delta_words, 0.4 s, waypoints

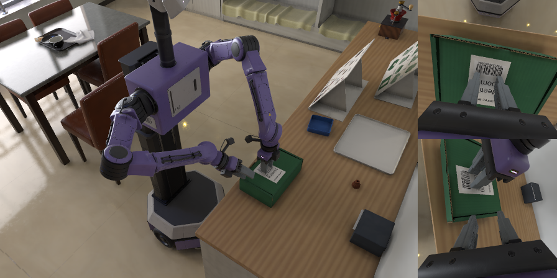R 95 1029 816, 75 66 1, 59 -66 -47, 40. L 186 1078 894, 0 100 0, 63 0 78, 31. Base. Camera 1174, -4 71 71, 100 6 0

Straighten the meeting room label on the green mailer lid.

R left 2 up 13 near 23 tipaway 5 ccw 1 tipleft 4 L down 13 tipaway 0 B500500500
